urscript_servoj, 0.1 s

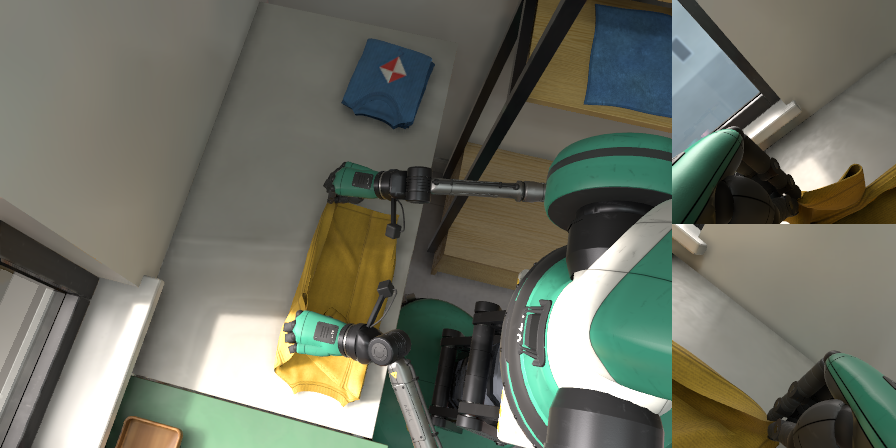R joints -21 21 -1 109 2 -28 20, 431 -279 56, 37 -1 -93, 93 -1 38, 0, tips 15 41 125, 21 52 126, 3 48 125, -13 47 121, -27 50 110. L joints 8 22 -53 112 -30 -67 64, 425 23 114, 37 0 -93, -93 1 -37, 0, tips 14 -42 124, 22 -51 126, 4 -50 125, -12 -47 122, -28 -49 109. Torso joints 446. Base. Camera 319 168 1199, 8 -32 -94, -97 -24 0
servoj([-0.3741, 0.3746, -0.0255, 1.9069, 0.0396, -0.4970, 0.3435]) # right
rq_move(255) # right
set_thumb([0.015, 0.041, 0.125]) # right
set_index([0.021, 0.052, 0.126]) # right
set_middle([0.003, 0.048, 0.125]) # right
set_ring([-0.013, 0.047, 0.121]) # right
set_little([-0.027, 0.050, 0.110]) # right
servoj([0.1471, 0.3873, -0.9287, 1.9498, -0.5313, -1.1652, 1.1120]) # left
rq_move(255) # left
set_thumb([0.014, -0.042, 0.124]) # left
set_index([0.022, -0.051, 0.126]) # left
set_middle([0.004, -0.050, 0.125]) # left
set_ring([-0.012, -0.047, 0.122]) # left
set_little([-0.028, -0.049, 0.109]) # left
set_torso([0.446])
set_base([0.000, 0.000, 0.0000])

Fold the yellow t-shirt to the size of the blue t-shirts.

servoj([-0.4107, 0.3458, -0.0099, 1.9032, 0.0081, -0.4176, 0.3443]) # right
set_thumb([0.022, 0.087, 0.095]) # right
set_index([0.018, 0.024, 0.111]) # right
set_middle([0.006, 0.036, 0.118]) # right
set_ring([-0.013, 0.048, 0.121]) # right
set_little([-0.027, 0.049, 0.110]) # right
servoj([0.1003, 0.4188, -0.9723, 1.9686, -0.6326, -1.1520, 1.1919]) # left
set_thumb([0.022, -0.086, 0.096]) # left
set_index([0.018, -0.023, 0.111]) # left
set_middle([0.005, -0.036, 0.117]) # left
set_ring([-0.012, -0.046, 0.122]) # left
set_little([-0.027, -0.049, 0.109]) # left
set_base([0.000, 0.000, -0.0001])
